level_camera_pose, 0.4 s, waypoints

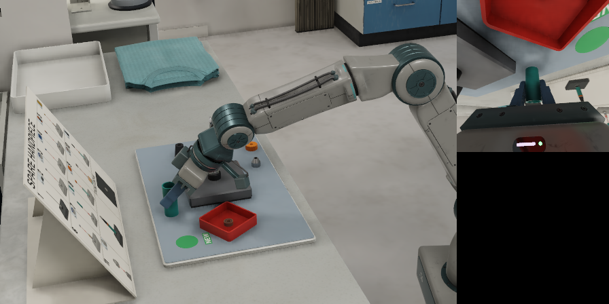R -161 800 1336, -62 77 17, -26 0 -97, 28. Base. Camera 852, -2 47 88, 100 5 0
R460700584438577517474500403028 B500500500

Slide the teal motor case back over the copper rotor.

R461691585438577517474500403018
